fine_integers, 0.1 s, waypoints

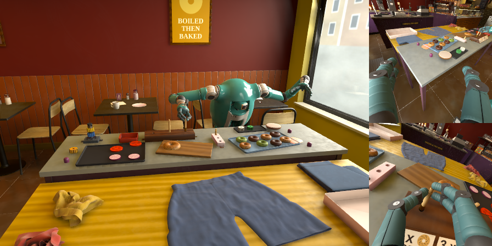R 537 -554 990, 94 -3 -34, 11 -92 37, 5, tips 0 -13 145, 12 10 146, -12 9 146. L 341 435 1089, 72 -61 -32, -64 -77 1, 126, tips 0 75 145, 12 -74 147, -12 -74 147. Base. Camera 2092 -844 1514, -93 17 -33, 18 98 0
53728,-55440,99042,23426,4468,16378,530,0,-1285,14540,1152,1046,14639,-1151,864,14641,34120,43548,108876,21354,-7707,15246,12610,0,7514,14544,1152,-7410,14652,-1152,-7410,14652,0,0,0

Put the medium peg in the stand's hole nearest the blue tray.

53729,-55443,98662,23311,4494,16426,0,0,-585,14240,1152,512,14459,-1151,364,14441,34119,43541,108871,21354,-7709,15245,12610,0,7516,14544,1152,-7410,14652,-1152,-7410,14652,8,-13,0
